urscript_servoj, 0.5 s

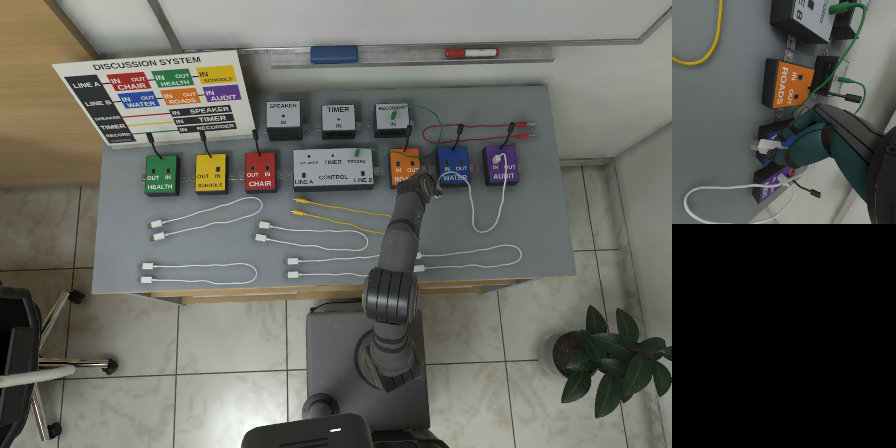R joints -22 21 -35 116 -25 18 -28, 478 -158 100, -10 -73 -68, 84 30 -45, 3, tips 15 27 105, 17 47 107, 5 38 53. Torso joints 473. Base. Camera 113 136 1280, 23 -2 -97, -4 -100 2
servoj([-0.3846, 0.3706, -0.6162, 2.0253, -0.4420, 0.3138, -0.4844])
rq_move(246)
set_thumb([0.015, 0.027, 0.105])
set_index([0.017, 0.047, 0.107])
set_middle([0.005, 0.038, 0.053])
set_torso([0.473])
set_base([0.000, 0.000, 0.0000])

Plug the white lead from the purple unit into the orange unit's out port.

servoj([-0.2407, 0.3141, -0.5805, 2.2020, -0.8533, -0.3485, -0.4270])
rq_move(255)
set_thumb([0.017, 0.043, 0.100])
set_index([0.016, 0.030, 0.100])
set_middle([0.005, 0.037, 0.053])
set_base([0.000, 0.000, 0.0002])
